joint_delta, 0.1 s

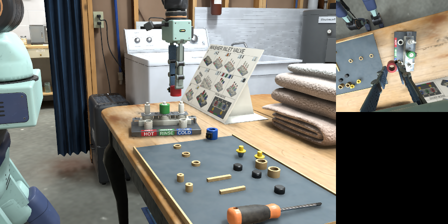R joints 6 40 43 100 147 -53 46, 488 213 945, 1 0 -100, -7 100 0, 34. Torso joints 375. Camera 160 -765 1112, 28 93 -25, 96 -29 0

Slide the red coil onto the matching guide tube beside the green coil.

R449495500512506510718496
